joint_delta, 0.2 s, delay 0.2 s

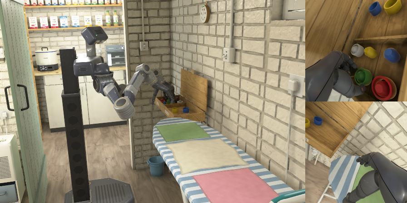R joints 70 76 -60 123 66 -96 41, 423 -265 177, 0 0 -100, 100 0 0, 96, tips 15 -12 123, 21 106 124, 4 106 125, -13 107 122, -28 104 102. L joints 36 55 -36 67 48 -78 -42, 638 292 43, 11 13 -98, -77 64 0, 32, tips 15 -14 124, 15 -79 125, 7 -45 68, -10 -42 61, -22 -40 55. Torso joints 498. Base. Camera -19 -1925 651, 22 94 -26, 97 -23 -3

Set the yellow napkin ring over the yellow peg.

L492534512516506460529499t500500500i500500500m500501505r500501505l500501505 B500500500
